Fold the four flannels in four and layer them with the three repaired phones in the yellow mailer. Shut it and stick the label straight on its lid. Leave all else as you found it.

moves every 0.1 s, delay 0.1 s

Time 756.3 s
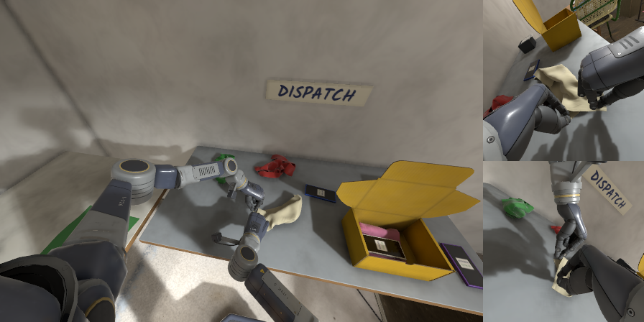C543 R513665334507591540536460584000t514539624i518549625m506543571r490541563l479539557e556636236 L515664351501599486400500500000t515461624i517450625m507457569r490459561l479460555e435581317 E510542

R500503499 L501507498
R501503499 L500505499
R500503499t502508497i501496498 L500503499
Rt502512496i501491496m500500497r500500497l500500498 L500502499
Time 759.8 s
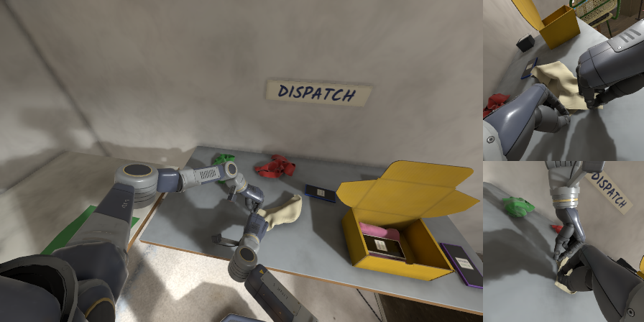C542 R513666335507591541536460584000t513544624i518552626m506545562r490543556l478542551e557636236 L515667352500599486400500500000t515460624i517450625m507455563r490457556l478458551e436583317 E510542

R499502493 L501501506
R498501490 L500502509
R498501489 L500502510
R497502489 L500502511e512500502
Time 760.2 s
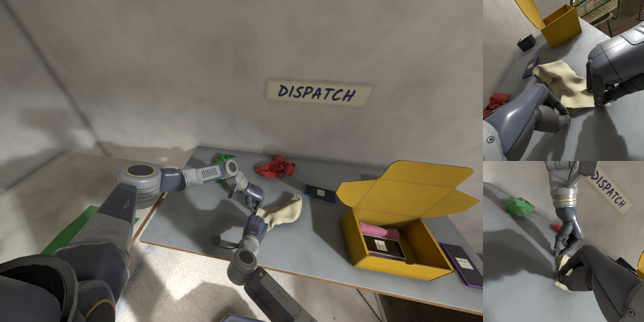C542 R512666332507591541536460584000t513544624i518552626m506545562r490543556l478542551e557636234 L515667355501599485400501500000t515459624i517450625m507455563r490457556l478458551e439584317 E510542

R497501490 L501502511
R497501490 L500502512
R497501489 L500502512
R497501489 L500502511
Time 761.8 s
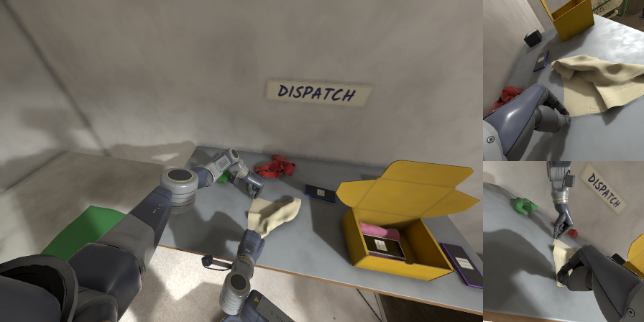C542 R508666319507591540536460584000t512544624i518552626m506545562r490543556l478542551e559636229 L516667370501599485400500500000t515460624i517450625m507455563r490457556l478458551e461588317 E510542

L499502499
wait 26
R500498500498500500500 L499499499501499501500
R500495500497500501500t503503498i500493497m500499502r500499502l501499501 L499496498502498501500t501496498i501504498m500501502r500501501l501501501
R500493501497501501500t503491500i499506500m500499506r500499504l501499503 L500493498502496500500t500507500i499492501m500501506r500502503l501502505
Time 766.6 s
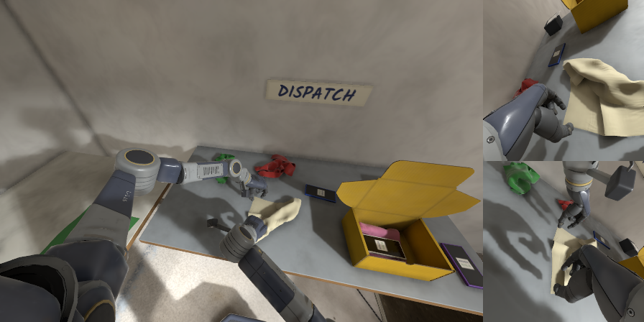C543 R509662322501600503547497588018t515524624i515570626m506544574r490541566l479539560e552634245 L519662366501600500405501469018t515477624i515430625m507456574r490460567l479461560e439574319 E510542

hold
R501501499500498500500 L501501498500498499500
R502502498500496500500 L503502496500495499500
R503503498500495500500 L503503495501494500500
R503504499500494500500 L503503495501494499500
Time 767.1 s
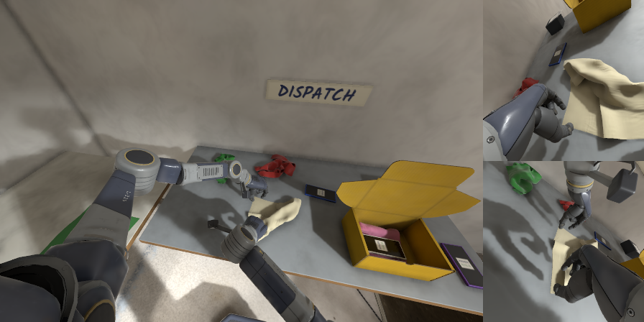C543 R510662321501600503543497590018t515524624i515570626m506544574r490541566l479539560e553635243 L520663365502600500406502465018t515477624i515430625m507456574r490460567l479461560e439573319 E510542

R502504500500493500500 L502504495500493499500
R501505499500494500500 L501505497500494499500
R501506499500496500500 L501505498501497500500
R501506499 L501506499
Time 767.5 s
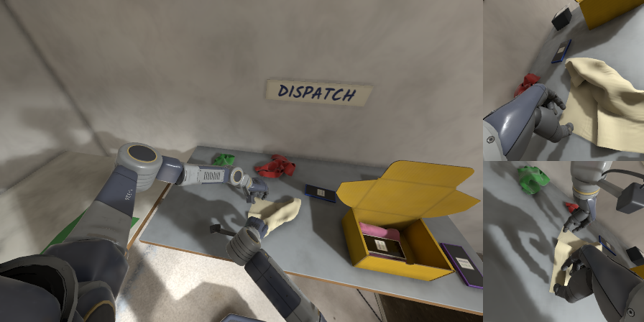C543 R510665322501600503535497594018t515524624i515570626m506544574r490541566l479539560e555635241 L521665364503600501410504457018t515477624i515430625m507456574r490460567l479461560e440571320 E510542

R500506499 L500506499500499500500
R500505499 L500505499
R500503499
hold
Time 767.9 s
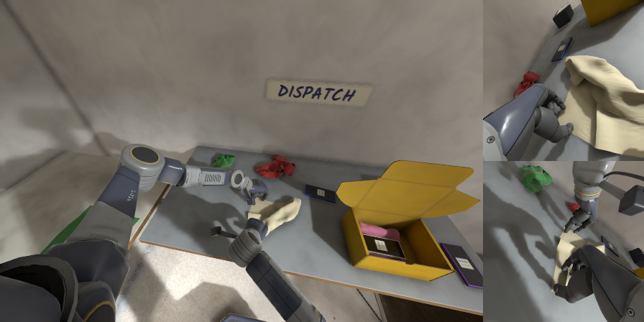C542 R510666322501600503534497594018t515524624i515570626m506544574r490541566l479539560e555636241 L521666364503600502410504456018t515477624i515430625m507456574r490460567l479461560e441572320 E510542

Lt500499501
hold
Rt501504500i500495500 Lt500497500i500504500
Ri500494500 Lt500494500
Li500505500
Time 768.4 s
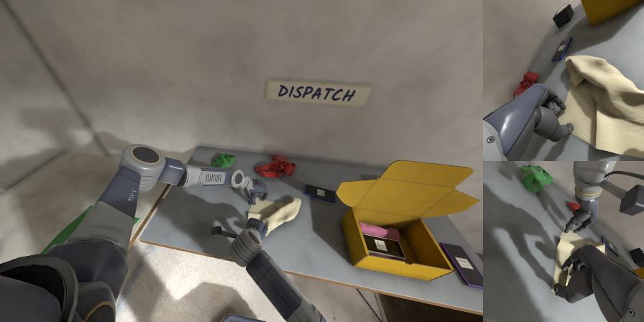C542 R510667322501600503534497594017t514524624i515569626m506544574r490541566l479539560e555636241 L521666365503600501410503456018t515477625i515431625m507456574r490460567l479461560e441572321 E510542

Rt501504500i501494500 Li500505500
Rt501504500i501494500 Lt500495500i500505500
Rt500504500i500494500 Lt500494500i500505500
Rt500505500i500494500 Li500505500
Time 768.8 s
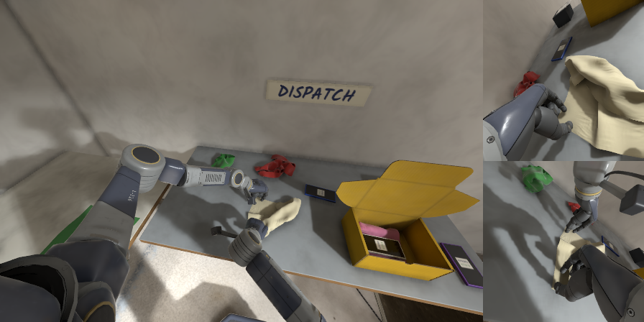C542 R510666322501600502534497594011t515527624i516562626m506544574r490541566l479539560e555636241 L521666365503600501410503456011t515473625i515437625m507456574r490460567l479461560e441572321 E510542

Ri501494500 Lt501494500i501505500
Rt500505500i501494500 Lt501494500i501505500
Rt500505500i501493499 Lt501494500i501505500
Rt501505500i501493499 Lt500493499i500505500
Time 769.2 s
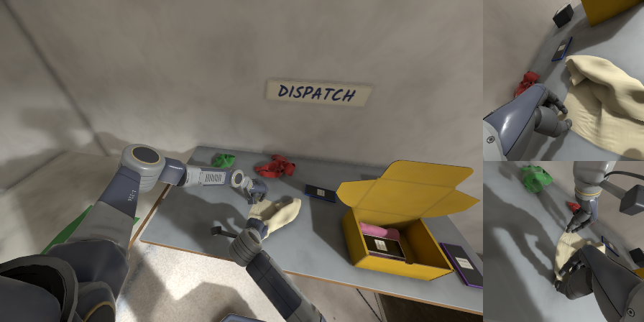C542 R510666322501600503534497594003t515531625i516555626m506544574r490541566l479539560e555636241 L521666365503600502410503456002t515467625i516444626m507456574r490460567l479461560e441572321 E510542

Rt501506500i501494498 Lt500493500i500505500
Rt501506500 Lt500493499i501505499
Rt500507500 Lt500499500i501505499
Rt501507498i501494498m500500499 Lt500496499i500502500
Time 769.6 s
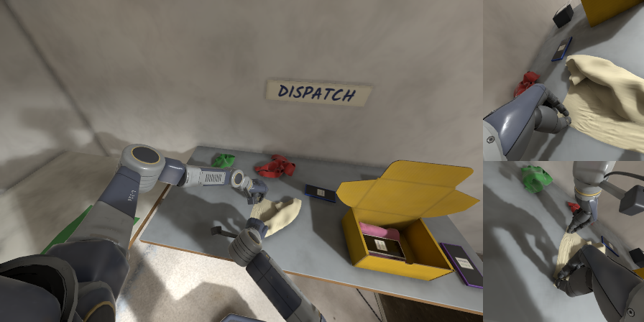C542 R510666323501600503534497594000t515534625i517549625m506544574r490541566l479539560e555636241 L521666365503600502410503456000t515462625i517448626m507456574r490460567l479461560e441572321 E510542

Rt501512496i501490496m500500497r500500498l500500498 Lt501492497i501506498m500500499r500499498l500500499
Rt502515495i502488495r500500497l501500497 Lt501487496i501510496m500500497r500500497l500500497
Rm500500497 Lt501486496i502510496l501500497
Ri502490496m500500497r500500497l501501497 Lt501485496i502509496m500500497r500500497
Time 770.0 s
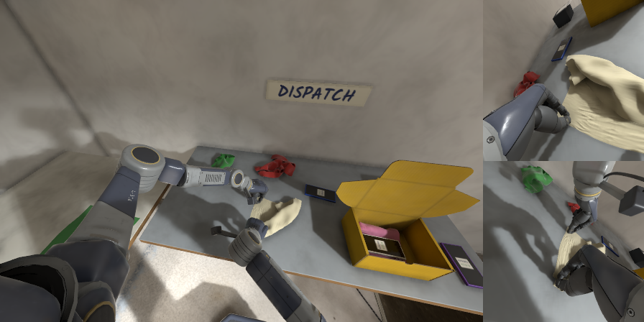C542 R510666323501600503534497594000t514534625i517547624m506544572r490541564l479539558e555636241 L521666365503600502410504456000t515462625i517452625m507456573r490460565l479461559e441572320 E510542

Rm500500497r500500497 Lm500500497r500500497l501499497
Rm500500497l500500498 Li501509496m500500497l500500497
Rm500500497r500500497l500500498 Lt502484495m500500497r500500497
Rm500500497l500500498 Lm500500497r500500497l500500498
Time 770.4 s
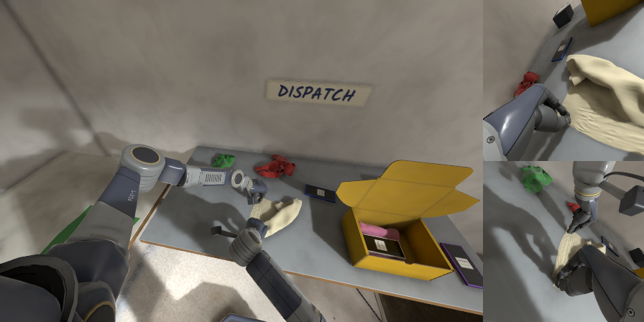C542 R510666323501600503534497594000t515534625i519547624m506544569r490541561l479540555e555636241 L521666365503600502410504456000t514462625i518453624m507456569r491460561l479460555e441572321 E510542

Rm500500497r500501497l500501498 Lm500500497l500499498
Rm500500497l500501498 Lm500500497r499499497l500499498
Rm500500497 Lm500500497
Rm500501498r499501498 Lt502486496m500499498l500499499
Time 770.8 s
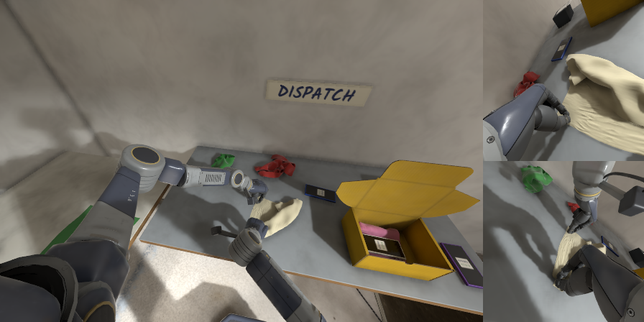C542 R510666322501600503534497594000t515534625i519547624m506544565r490541558l479541552e555636241 L521666365503600502410504456000t514460625i517450625m507456565r490460558l479460553e441572320 E510542

Rl500501499 Lm500499498r500499499l500499499
Ll500499499
Rr500501499 Lr500498499l500499499
hold
Rr500501500
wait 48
R500502498 L500502499500501501500
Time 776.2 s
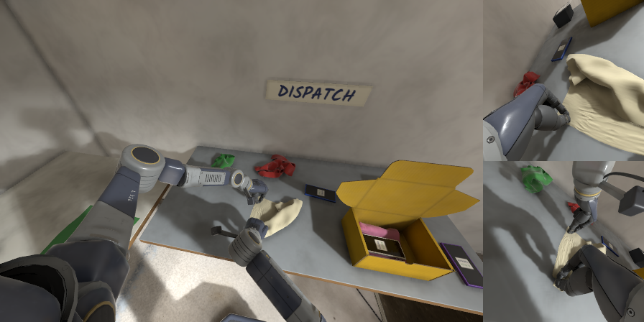C542 R510666323501600503534497594000t515534625i519547624m506545563r490543556l478542551e555636241 L521666365503600502410504456000t514459625i517450625m507455562r490457556l478458551e441572321 E510542

R500500498 L500500499t502494497i501504498m500501503r500500502l500501501
R500498499 L500497499499500502500t501508499i499490500m500502507r500501504l501502505
R500496499 L500494499499500502500t500518499i498481500m499500508r500501506l500501506
R500495498 L501493498499500502500t500518500i498481500m499500509r500501504l501502507
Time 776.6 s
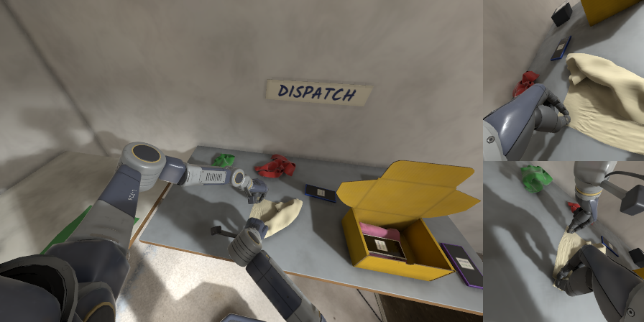C543 R510666322501600502534497594000t515534625i519547624m506545563r490543556l478542551e555635240 L521666364501600500410501456000t515462624i517446625m507457567r490458559l478460553e442571320 E510542

R500495498 L501494498
R500495499 L501495498r500500502
R500495499 L500496499r500500502
R500496499 L499497500r500500502l500500501
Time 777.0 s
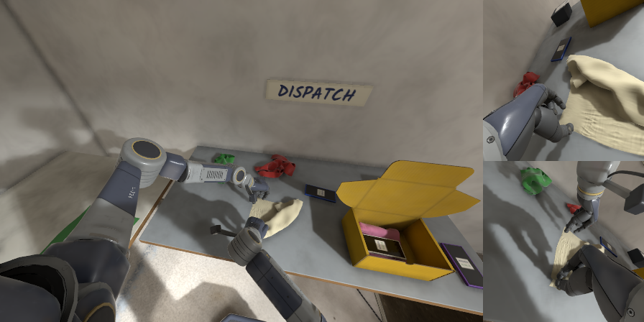C543 R510663322501600503534497594000t515534625i519547624m506545563r490543556l478542551e554635241 L521663364500600500410500456020t515478625i515429625m506456574r490459563l479461559e442568321 E510542

L500497499r500500502
R501498499
Lr500501501
L500499499r500501501
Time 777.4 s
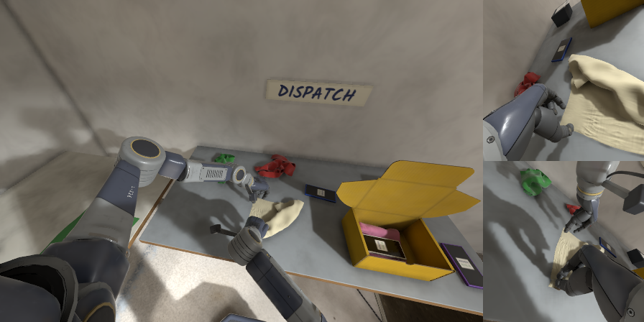C543 R510663322501600503534497594000t515534625i519547624m506545563r490543556l478542551e554635241 L521663364500600500410500456020t515478625i515429625m506456574r490459565l479461560e442567321 E510542

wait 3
Rt501513496i500493497m500500501r500500501
Rt500503498i498505501m500499505r500498503l500499501
R500500499499499501500t500493499i496522503m500498508r500499505l500499504
Rt501489499i497525502m500500507r500498505l501498505
R500500500499499500500t500488500i497526501m500500506r500499504
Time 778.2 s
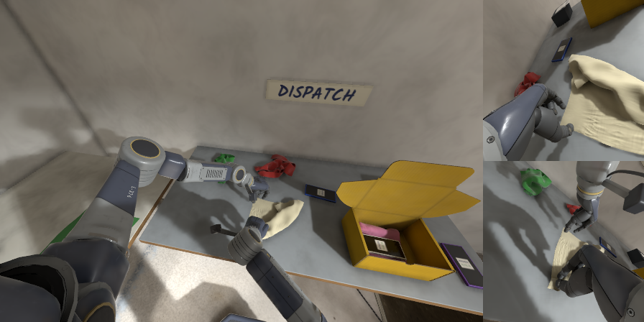C543 R510663322500600502533498594000t515534624i517550625m506544567r490542559l478541552e554635241 L521663364500600500410500456020t515478625i515429625m506456574r490460566l479461560e442567321 E510542

Rt500493500i499512498m500500504r500500502l500499502
R500500499500499500500i500503498m500500502r500500502l500500502
Rm500500502r500500502
R500500499499499500500r500500502
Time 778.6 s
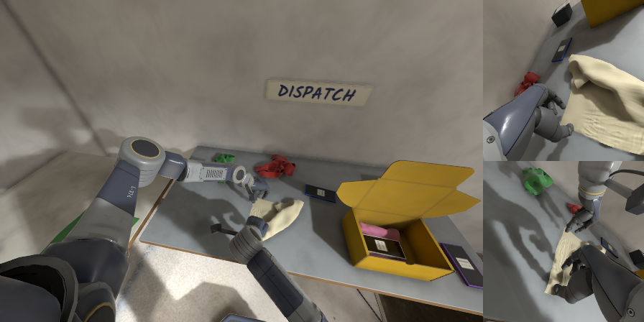C543 R510663322500600501532499595020t515523624i515572626m507544573r490541563l478540556e554635241 L521663364500600500410500456020t515478625i515429625m506456574r490460566l479461560e442567321 E510542

Rr500500502l500500502
hold
hold
R500501499500499501500r500499501l501500501
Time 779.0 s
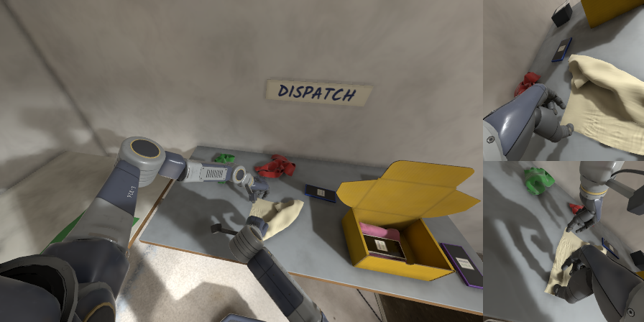C543 R510663322500600500531500595020t515522624i515571625m507544575r490541565l478540559e554635242 L521663364500600500410500456020t515478625i515429625m506456574r490460566l479461560e442567321 E510542

R499503499500498501500
R500504498500498500500
R500505498500498500500
R499505498500498500500
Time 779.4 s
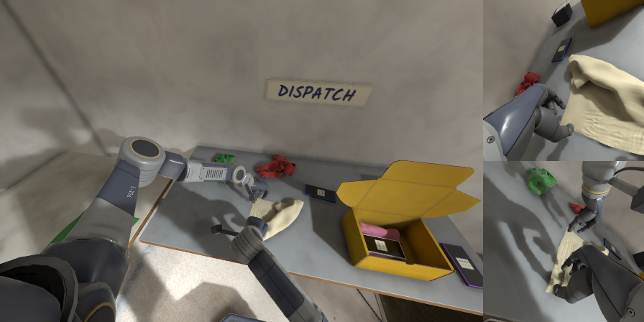C543 R510664322500600500529500596020t515522624i515571625m507544575r490540566l479540560e555635241 L521663364500600500410500456020t515478625i515429625m506456574r490460566l479461560e442567321 E510542

R499505499500498500500
R499504499
R500503499500499500500
hold
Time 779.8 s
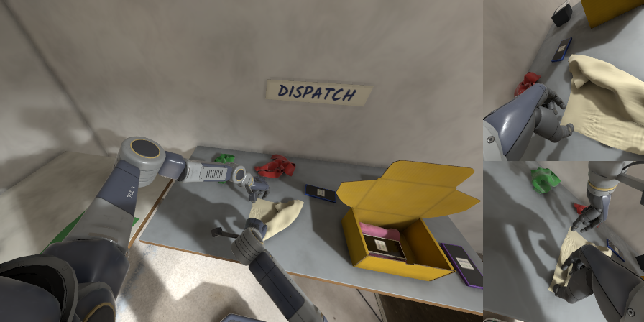C543 R510667321500600500527501596020t515522624i515571625m507544575r490540566l479540560e555636240 L521663364500600500410500456020t515478625i515429625m506456574r490460566l479461560e442568321 E510542

hold
R500502499t500505500i500496500
hold
hold
Rt500505500i500496500
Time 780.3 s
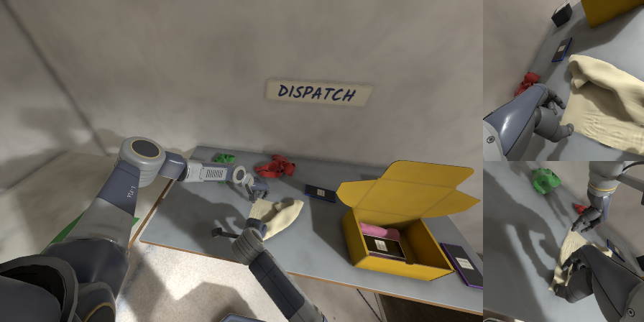C542 R509667322500600500526501597017t515524624i515569625m507544575r490540566l479540560e555636240 L521663364500600500410500456020t515478625i515429625m506456574r490460566l479461560e442568321 E510542

Ri500496500
Rt500505500i500496500
Rt500505500i500496500
Rt501505500i501496500
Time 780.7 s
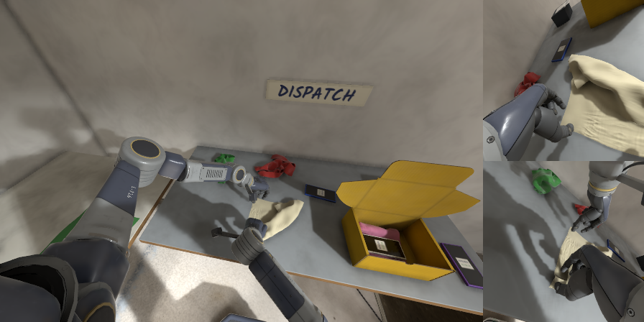C542 R509667322500600499526501597011t514528625i515565625m507544575r490540566l479540560e555636240 L521663364500600500410500456020t515478625i515429625m506456574r490460566l479461560e442568321 E510542

Rt501505500i501495500
Rt501506500i501495500
Rt500506500i500495500
Rt500506500i500495500
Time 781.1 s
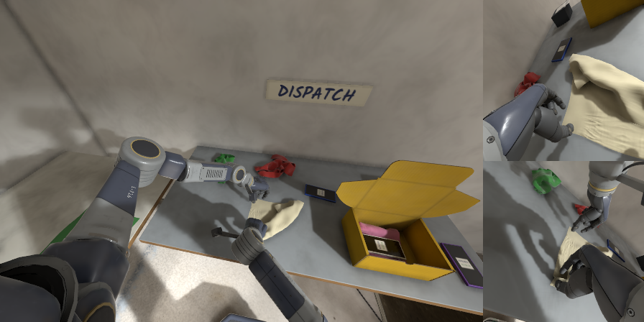C542 R509666322500600499526501597005t515532625i516560625m507544575r490540566l479540560e555636240 L521663364500600500410500456020t515478625i515429625m506456574r490460566l479461560e442568321 E510542

Rt500506499i500495500
Rt501507499i501494500
Rt501507499i501494499
Ri501493499
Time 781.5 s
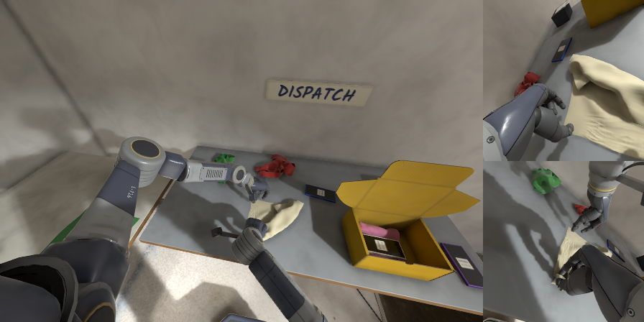C542 R509666322500600500526500597000t515538625i516556626m507544575r490540566l479540560e555636240 L521663364500600500410500456020t515478625i515429625m506456574r490460566l479461560e442568321 E510542

Rt500506499i500497499
Rt501506498i501493498m500500499
Rt501511497i502488496m500500497r500500498l500500498
Rt501514495i502486495r500500497
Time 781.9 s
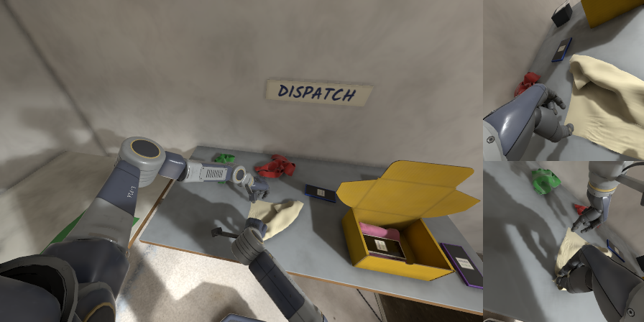C542 R509666322500600500526500597000t514539625i516553626m507544574r490540566l479540560e555636240 L521663364500600500410500456020t515478625i515429625m506456574r490460566l479461560e442568321 E510542

Rm500500497l501500497
Rm500500497r500500497
Rm500500497r500500497l501500498
Rm500500497l500500498
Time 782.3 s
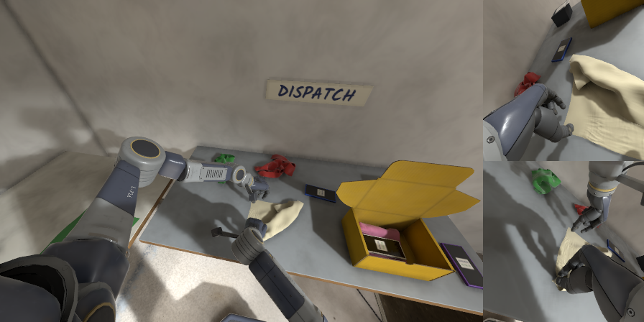C543 R509666322500600500526500597000t515539625i516552626m507544570r490540563l479540557e555636240 L521663364500600500410500456020t515478625i515429625m506456574r490460566l479461560e442568321 E510542

Rm500500497r500500497l500500498
Rm500500497l500500498
Rm500500497r500501497l500501498
Rm500500497l500501498
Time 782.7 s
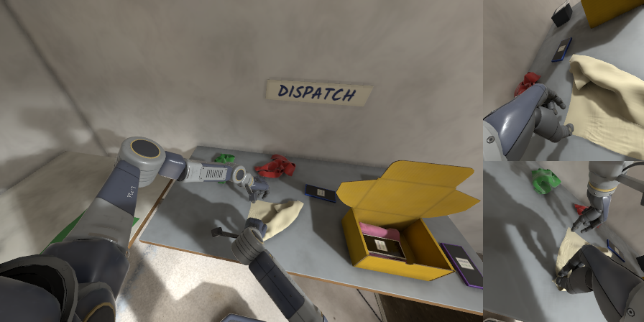C543 R509666322500600500526500597000t515538625i516552626m507544566r490540559l479540554e555636240 L521663364500600500410500456020t515478625i515429625m506456574r490460566l479461560e442568321 E510542

Rm500500497r500501498l500501498
R501501499m500501498r500501498l500501498
R501499501
R501497503t501514496m500501499r499501499
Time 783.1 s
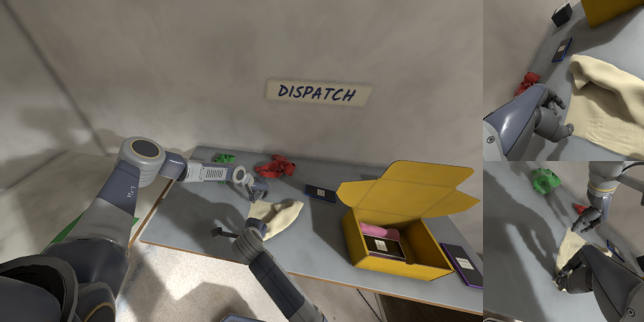C543 R509666322500600499526501597000t515538625i516552626m507545563r490541557l478541551e555636240 L521663364500600500410500456020t515478625i515429625m506456574r490460566l479461560e442568321 E510542

R501494504r499502499
R502492504
R502492505t501516495
R501492505i502487495
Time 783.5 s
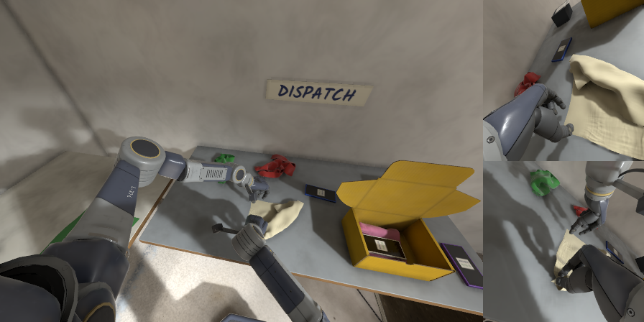C543 R510664324500600499526501597000t514538625i516552626m507545563r490543556l478542551e554635242 L521663364500600500410500456020t515478625i515429625m506456574r490460566l479461560e442567321 E510542

R501493504
R501495502
R500498501
hold
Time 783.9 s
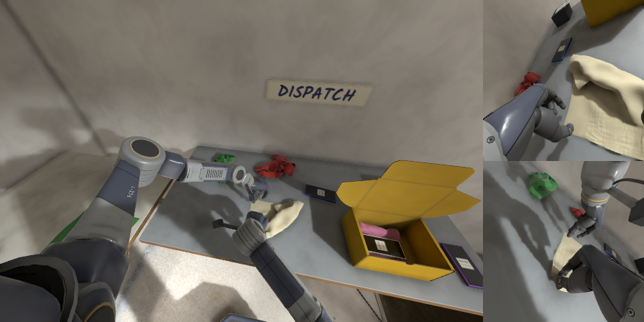C543 R510662326500600499526501597000t514538625i516552626m507545563r490543556l478542551e554635244 L521663364500600500410500456020t515478625i515429625m506456574r490460566l479461560e442567321 E510542

hold
hold
L499500496500499500500e503497501
L497501494500498500500e503492501
L497501493500497501500e504491501
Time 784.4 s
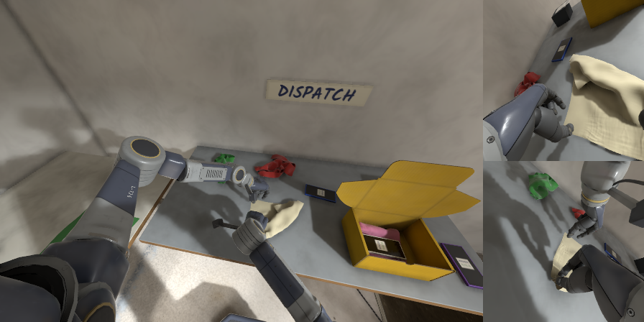C543 R510662326500600499526501597000t514538625i516552626m507545563r490543556l478542551e554635244 L521663363500600499410499455020t515478625i515429625m506456574r490460566l479461560e443567321 E510542

L497502493500497501500e504494501
L497503494500497500500
L498504497500497500500
L499505497500498500500
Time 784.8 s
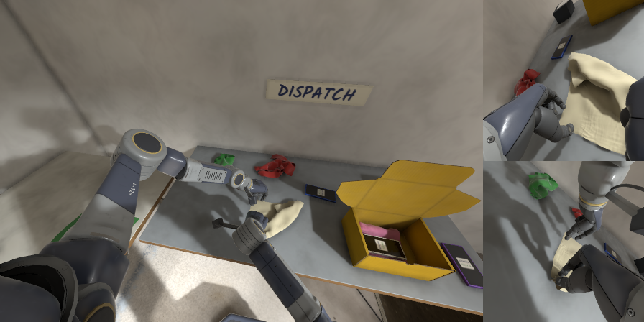C543 R510661326500600499526501597000t514538625i516552626m507545563r490543556l478542551e554635244 L519664361499600499413499451020t515478625i515429625m506456574r490460566l479461560e444563321 E510542

L500506498e500509500
L501506498e497511499
L500505499
hold
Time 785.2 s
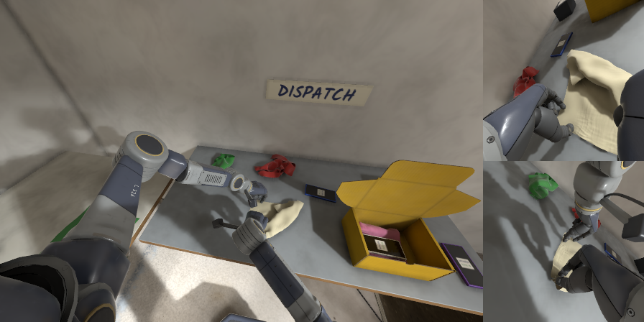C543 R510662326500600499526501597000t514538625i516552626m507545563r490543556l478542551e554635244 L519666361500600499413499450020t515478625i515430625m506456574r490460566l479461560e444565321 E510542

Li500498501
hold
hold
Lt501495500i500503501
Lt500494500i499504500
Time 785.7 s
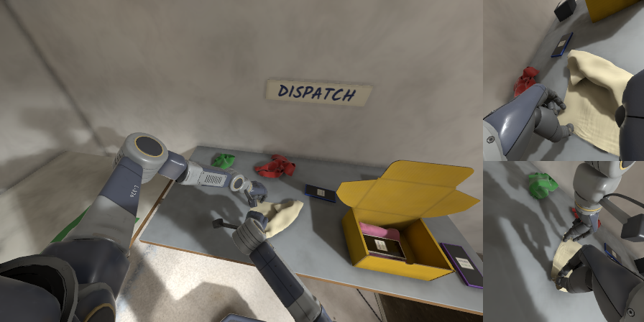C542 R510662326500600499526501597000t514538625i516552626m507545563r490543556l478542551e554635245 L519666361500600500413500450020t515478625i515430625m506456574r490460566l479461560e444565321 E510542

Li499505500
L499504498t500495500i500507500
Lt500495500
Lt500495500i501507500
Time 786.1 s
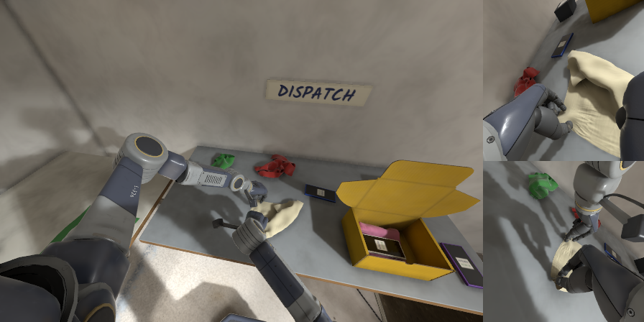C542 R510662326500600499526501597000t514538625i516552626m507545563r490543556l478542551e554635245 L519666361500600500413500450011t515472625i515434626m506456574r490460566l479461560e444565321 E510542

Lt500495500i501509499
Lt500495500i501509499
Lt500495500i501508500
Lt500495500i501506500
